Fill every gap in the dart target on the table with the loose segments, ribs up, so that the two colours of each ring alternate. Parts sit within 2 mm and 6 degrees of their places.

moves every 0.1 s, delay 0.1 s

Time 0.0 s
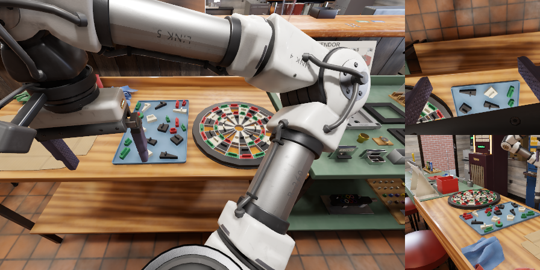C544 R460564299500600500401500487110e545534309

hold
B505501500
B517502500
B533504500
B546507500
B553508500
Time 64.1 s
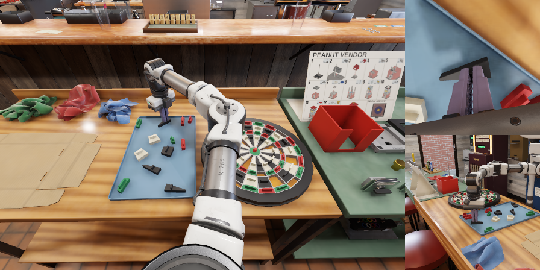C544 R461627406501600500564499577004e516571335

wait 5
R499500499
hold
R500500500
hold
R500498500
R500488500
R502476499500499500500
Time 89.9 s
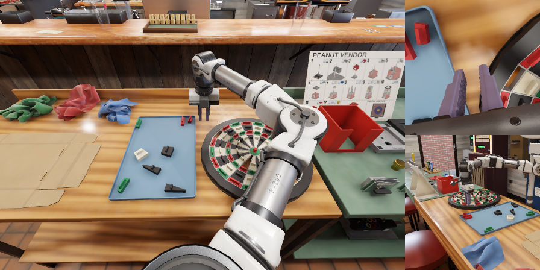C544 R498618397501600500600499500018e546564322

R446508525
R461507518
R477505511
R491502505
hold
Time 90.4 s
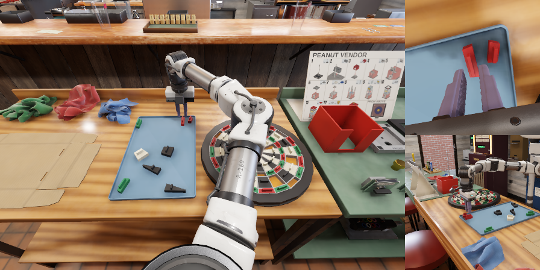C544 R480621406501600500600499500018e530566330

hold
hold
hold
R501508500
R501516501
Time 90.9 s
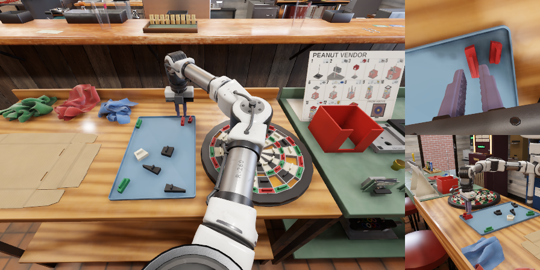C544 R480621406501600501600499500018e529567331

R501516501
R501510500500501500482
R500505499
R500503500
hold
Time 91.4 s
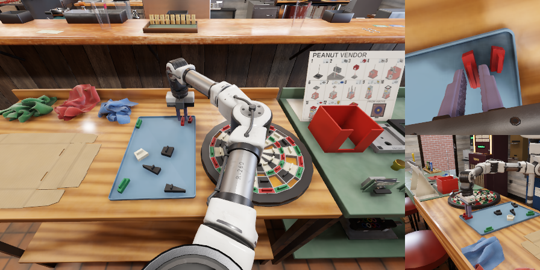C544 R481627406501600500600499499018e530569331

hold
hold
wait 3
R500487500
R502475498
R510471491500503500500
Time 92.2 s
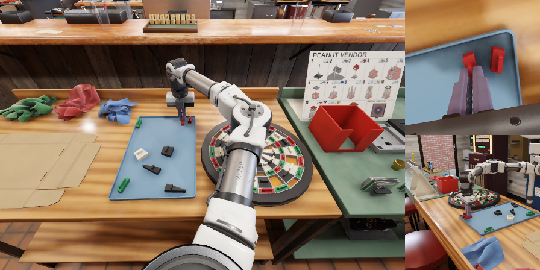C544 R481626406501600500600499499004e530569331

R522475482500507500500
R536482471500510501500
R546489463499512500500
R551495458499514500500
R551499457499514500500e552497458
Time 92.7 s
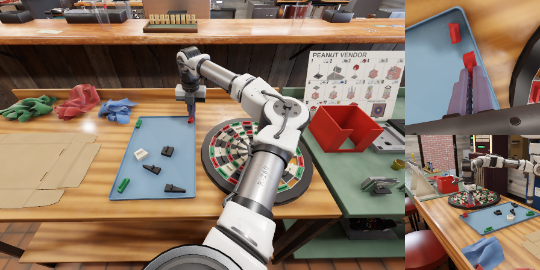C544 R497614392501600501599499483004e553561317

R552501457499514500500e548499455
R552501458499514500500e543500453
R552500458499514500500
R552500457499514500500
R552500457499514500500
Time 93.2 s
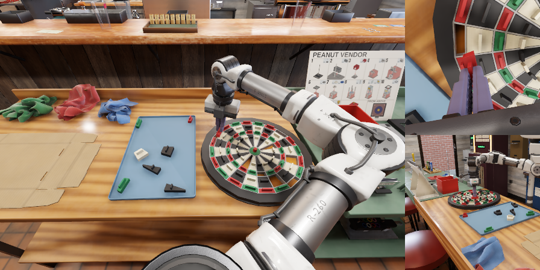C544 R525614369501600500591500458004e575560290

R552501457499514500500
R552501458500514500500
R551501458500514500500
R551503458499513500500
R551506458499513500500
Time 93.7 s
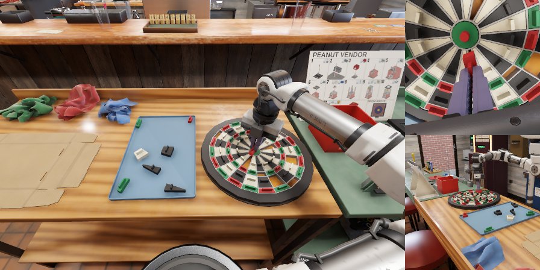C544 R550614348500600501579500438004e585559265

R551508459499514500500
R547509461500513500500
R534508472500510500500
R520505484500506499500e500507480
R509503494499503499500e500503494
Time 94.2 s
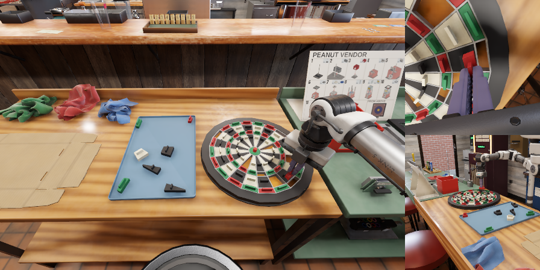C544 R574618327500600500562500422004e587562238

R502501498
hold
hold
R500507500
R500515500
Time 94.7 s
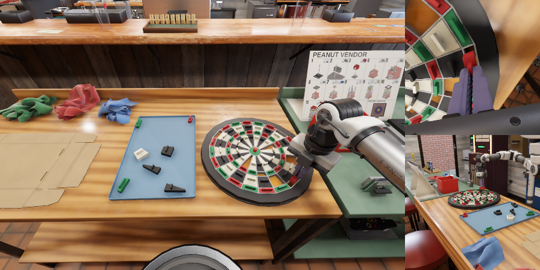C544 R576619325500600499560499420004e587563237

R500517501
R500515501501500500500
R500511500
R500508500500500500514
R500504500
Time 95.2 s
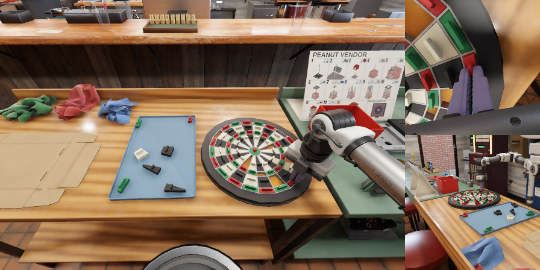C544 R576626325500600500560500420004e588567236

hold
hold
hold
hold
R500491500
R497482500500499500500
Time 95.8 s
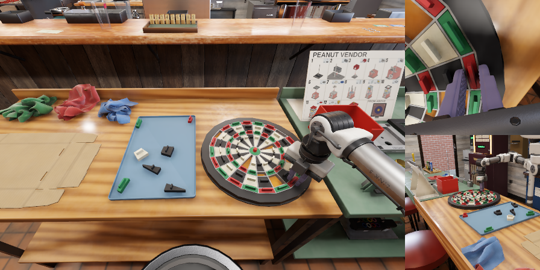C544 R576627325501600500560499420018e588567236

R486479499500496500500
R471481498500493500500
R454487498500490500500
R440492497500487500500
R433497496500486501500e501497521
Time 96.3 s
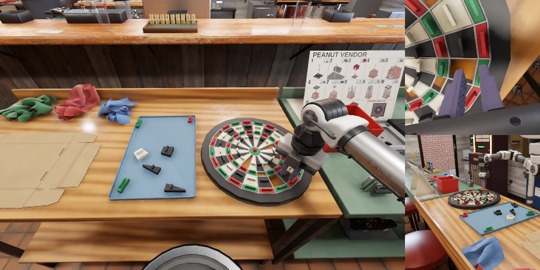C544 R561617325501600500569499428018e587561240

R432499496500486501500e500498530
R432501496500486500500e498494537
R432501496500486500500e496493543
R432500497499485501500e493494551
R431501497499485501500
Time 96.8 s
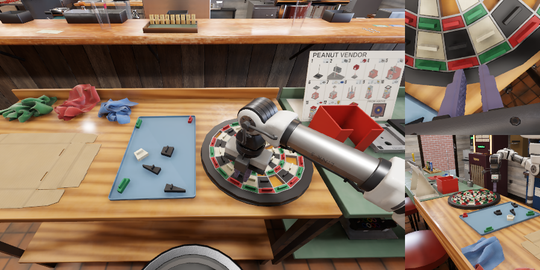C544 R528617323501600500584499446018e586558255

R431503497500486501500
R432505496500486501500
R433507496500486501500
R438508497500487501500
R454507498500490500500e470500546
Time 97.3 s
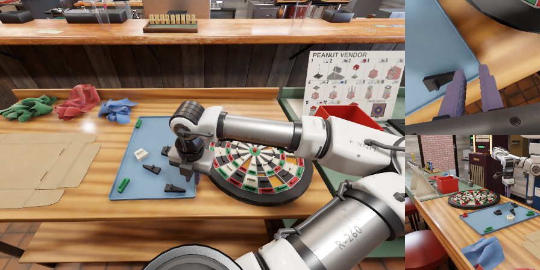C544 R488620322501600500596499473018e570552295

R472504499500493501500
R488502500500497501500
hold
hold
R500509501
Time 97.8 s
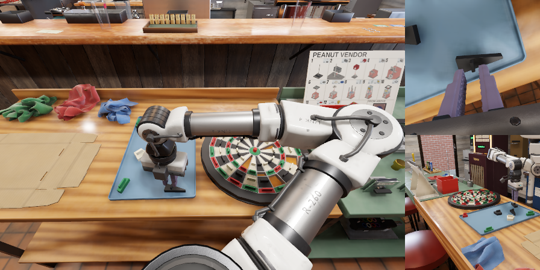C544 R478621321500600500598500482018e565553302

R499516501
R499515501
R500509500500500500482
R500505500
R500503500
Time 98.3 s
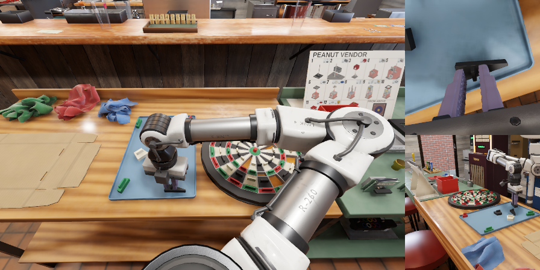C544 R478627321500600500598500481018e565555303

hold
hold
hold
hold
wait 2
R501487500
